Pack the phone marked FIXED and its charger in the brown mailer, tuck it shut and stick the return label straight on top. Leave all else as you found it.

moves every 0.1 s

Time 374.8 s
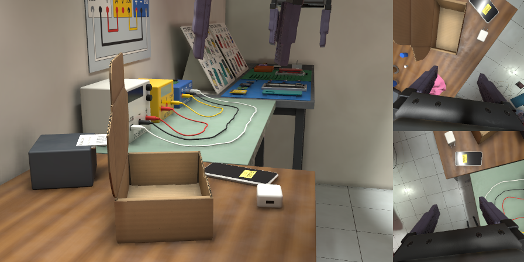C515 R554516489491598482405497531094e644473520 L513514388490599508599509509094e602472412

hold
R498499501502493504500 L504502503499508501500
R494499502504481509497 L510506508497520502500
R491499504507470514500 L516511513496531503500
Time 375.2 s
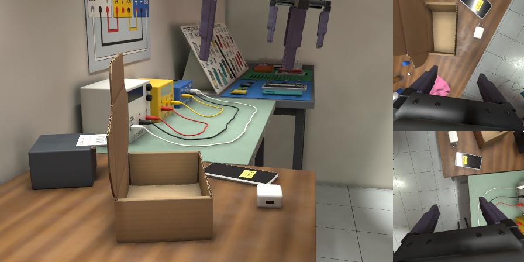C515 R552516490486598484401487512094e645473521 L516516390489599507599511488094e605473414

R489497504510463517495 L519512516495539503500
R488496504512460517500 L521512518494543504500
R487496504514459517500 L521512518494544504500
R487496505515460516500 L521512519494543503500
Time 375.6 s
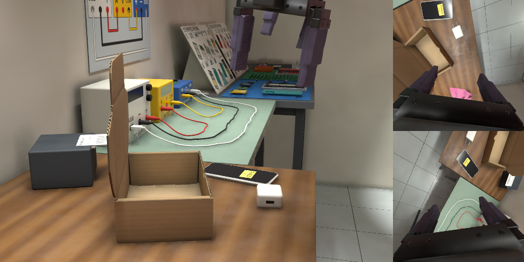C515 R546514492468594489421468449094e647474528 L525521398488599506569512429094e616474419

R488496505516461514500 L520511520494543504500
R488495504517461513494 L521510521494543504500
R488495505519461513494 L522510521494543504500
R489496505520461512500 L521509522495543504500
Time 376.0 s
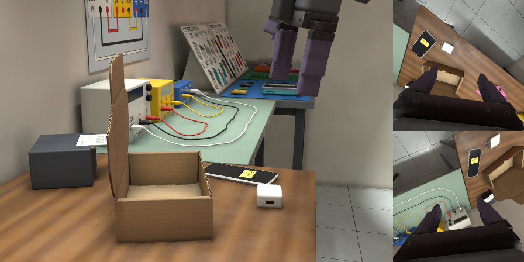C515 R541512494455589492473478406083e644474541 L534525407485599505509506401094e629474422

R489496505520462510500 L520509523495542504497
R489496504521462509500e480490533 L521509523494542504500
R490496504522462509496 L522508524494543504500
R490496506522462509500 L521507526494543505500
